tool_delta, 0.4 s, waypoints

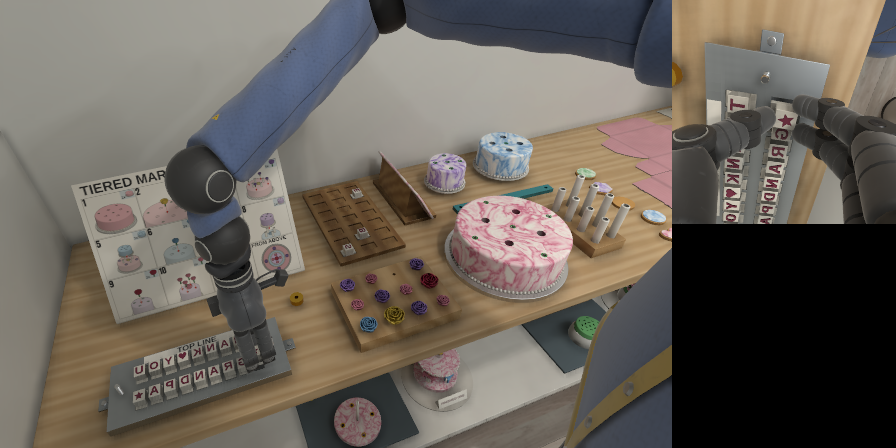R -173 652 444, 1 100 -2, 44 -2 -90, 15, tips 0 -19 176, 15 17 177, -15 19 178. Camera 1563, -2 64 77, 100 3 0

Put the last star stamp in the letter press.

R500501504500499500485t500503499i500499500m500496499
